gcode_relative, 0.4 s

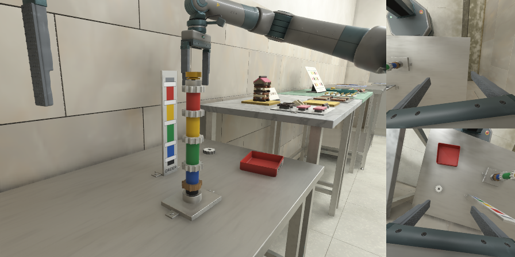R 667 -153 286, 0 0 -100, 0 100 0, 128. L 570 489 286, 0 0 -100, 0 100 0, 128. Base. Camera 251 582 318, 49 -84 -23, -86 -50 1

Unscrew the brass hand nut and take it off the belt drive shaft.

T1 G91 G1 X-0.3 Y0.2 Z1.7
T2 G91 G1 X0.0 Y0.1 Z1.3
